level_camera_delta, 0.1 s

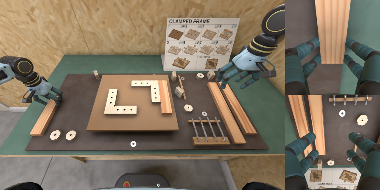R 344 331 319, 0 100 0, -100 0 1, 57, tips 19 -37 131, 19 36 131, -19 36 131, -19 -36 131. L -456 494 347, 0 100 0, -100 0 0, 38, tips 19 27 130, 19 -27 131, -19 -27 131, -19 27 131. Base. Head 0 52. Camera 528, 0 79 61, 100 0 0

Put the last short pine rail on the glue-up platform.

R500500500500500500501t500500500i500500500m500500500r500500500 L523480506500500500485t500481494i500532487m500532487r500469488 E500500
